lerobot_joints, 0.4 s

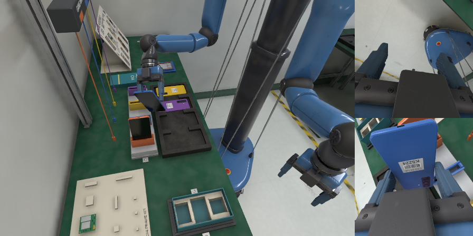R joints 4 -3 107 42 -79 -41, 502 -95 194, 40 63 -66, 68 -69 -25, 76. L joints 43 3 111 0 -114 -43, 345 460 182, 0 0 -100, 0 -100 0, 94. Torso joints 806. Base. Camera 778 426 713, -42 -53 -73, -80 60 3
{"right_j1.pos": 3.6, "right_j2.pos": -3.3, "right_j3.pos": 106.6, "right_j4.pos": 42.0, "right_j5.pos": -78.8, "right_j6.pos": -41.3, "right_grip.pos": 81, "left_j1.pos": 42.8, "left_j2.pos": 2.9, "left_j3.pos": 111.2, "left_j4.pos": 0.1, "left_j5.pos": -114.1, "left_j6.pos": -42.6, "left_grip.pos": 100, "t1.pos": 805.7, "forward.pos": 0.0, "left.pos": 0.0, "turn_left.pos": 0.0}

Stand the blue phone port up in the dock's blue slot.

{"right_j1.pos": 13.7, "right_j2.pos": 2.6, "right_j3.pos": 90.4, "right_j4.pos": 61.0, "right_j5.pos": -79.4, "right_j6.pos": -75.8, "right_grip.pos": 71, "left_j1.pos": 42.8, "left_j2.pos": 2.9, "left_j3.pos": 111.2, "left_j4.pos": 0.1, "left_j5.pos": -114.1, "left_j6.pos": -42.6, "left_grip.pos": 100, "t1.pos": 805.7, "forward.pos": 0.0, "left.pos": 0.0, "turn_left.pos": 0.0}
